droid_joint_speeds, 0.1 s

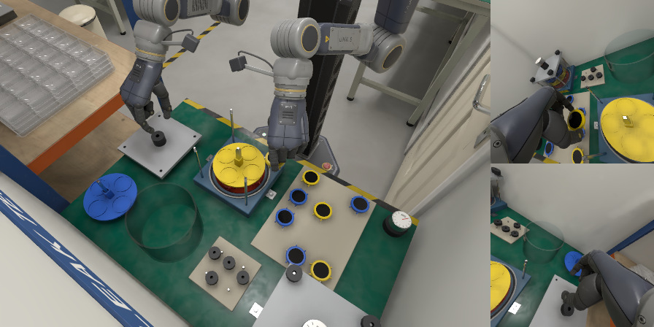R joints -15 17 8 96 -2 -75 11, 528 -119 177, 0 12 -99, 100 -2 0, 22, tips 15 21 125, 15 72 126, 6 44 74, -10 40 66, -21 40 59. L joints -5 6 -17 106 -26 -87 47, 454 150 162, 1 0 -100, -88 -48 -1, 25, tips 15 -19 124, 14 -73 125, 6 -45 63, -10 -42 56, -22 -42 51. Torso joints 719. Base. Camera 783 304 691, -44 -32 -84, -56 83 -2

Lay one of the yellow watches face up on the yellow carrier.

[0.42, 0.21, 0.19, -0.27, 0.23, 0.01, -0.62, 0.78, 0.000, 0.000, 0.000, 0.000, 0.000, 0.000, 0.000, 0.000, 0.000, 0.000, 0.000, 0.000, 0.000, 0.000, 0.000, -0.63, 0.42, -0.32, -0.22, -0.33, -0.96, 1.10, 0.89, 0.000, 0.000, 0.000, 0.000, 0.000, 0.000, 0.000, 0.000, 0.000, 0.000, 0.000, 0.000, 0.000, 0.000, 0.000, 0.000, 0.000, 0.000, 0.00]
